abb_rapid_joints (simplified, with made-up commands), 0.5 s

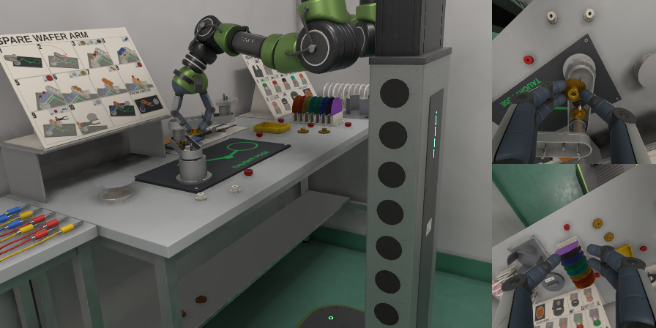R joints 40 -14 131 -38 -100 -122, 261 -461 232, 0 0 -100, 36 93 0, 39, tips 0 -29 145, 12 28 146, -12 28 147. L joints -10 -22 123 -34 -81 -120, 363 235 146, 0 0 -100, 63 78 0, 19, tips 0 17 145, 12 -20 147, -12 -19 147. Torso joints 816. Base. Camera -429 1112 403, 56 -77 -30, -82 -57 -6
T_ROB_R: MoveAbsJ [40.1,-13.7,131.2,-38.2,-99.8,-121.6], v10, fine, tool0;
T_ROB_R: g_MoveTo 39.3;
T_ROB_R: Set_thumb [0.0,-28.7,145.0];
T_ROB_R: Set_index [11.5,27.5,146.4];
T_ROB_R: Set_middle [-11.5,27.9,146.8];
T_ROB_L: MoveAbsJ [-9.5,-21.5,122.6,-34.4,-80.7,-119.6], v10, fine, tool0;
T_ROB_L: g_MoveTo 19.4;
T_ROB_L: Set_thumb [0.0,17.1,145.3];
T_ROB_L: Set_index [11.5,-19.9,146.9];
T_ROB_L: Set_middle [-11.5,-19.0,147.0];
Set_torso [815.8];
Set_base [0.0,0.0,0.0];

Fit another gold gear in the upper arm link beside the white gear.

T_ROB_R: g_MoveTo 39.4;
T_ROB_R: Set_index [11.5,27.5,146.3];
T_ROB_R: Set_middle [-11.5,28.0,146.7];
T_ROB_L: MoveAbsJ [-6.9,-19.9,119.3,-35.3,-79.6,-118.2], v50, fine, tool0;
T_ROB_L: g_MoveTo 4.5;
T_ROB_L: Set_thumb [0.0,0.0,137.7];
T_ROB_L: Set_index [11.5,-4.2,141.0];
T_ROB_L: Set_middle [-11.5,-4.2,141.2];
Set_base [0.1,0.0,0.0];
